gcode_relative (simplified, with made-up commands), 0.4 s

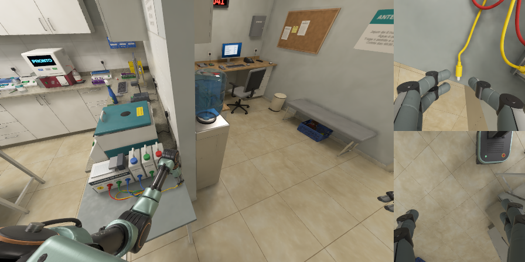R 395 -488 1301, 0 0 -100, 0 100 0, 126, tips 0 -75 146, 12 74 147, -12 74 147. L 521 253 899, 4 -3 -100, 58 81 0, 28, tips 0 23 146, 12 -22 147, -12 -22 147. Base. Head 15 40. Camera 136 21 1655, 74 20 -64, 26 -97 0

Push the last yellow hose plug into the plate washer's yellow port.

T2 G91 G1 X-0.2 Y-1.4 Z-39.9 A-0.2 B-0.2 C0.0 S18.7
T2 M100 (thumb) 0.0 -7.7 -2.3
T2 M100 (index) 0.0 4.2 -1.2
T2 M100 (middle) 0.0 4.9 -1.2
